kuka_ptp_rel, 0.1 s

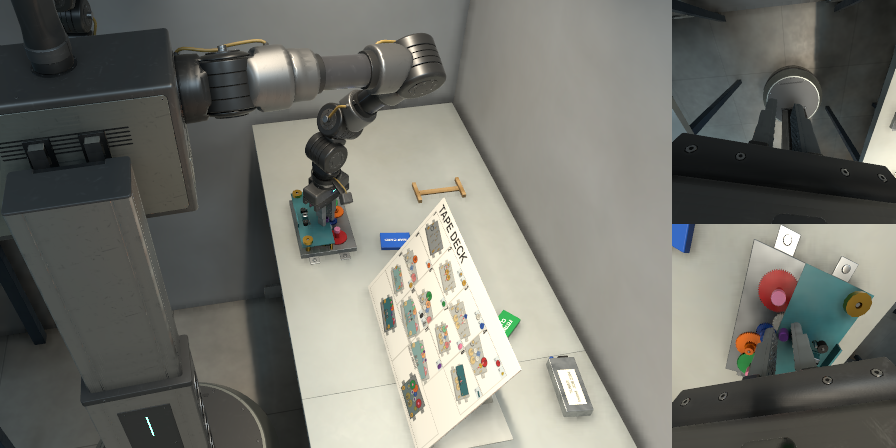R joints 60 80 -121 121 -35 -32 -97, 211 -465 54, 0 0 -100, -54 84 0, 19. L joints 108 3 -108 106 -69 13 -7, 450 27 315, 0 0 -100, -34 -94 0, 19. Torso joints 930. Base. Camera -923 -213 1231, 68 -17 -72, -23 -97 1

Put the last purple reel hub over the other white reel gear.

R: PTP_REL {A1 0.00, A2 0.03, A3 -0.01, A4 0.12, A5 -0.01, A6 -0.12, A7 0.04}
R: GRIP(25.9)
L: PTP_REL {A1 0.02, A2 0.08, A3 0.03, A4 0.18, A5 0.00, A6 -0.05, A7 0.09}
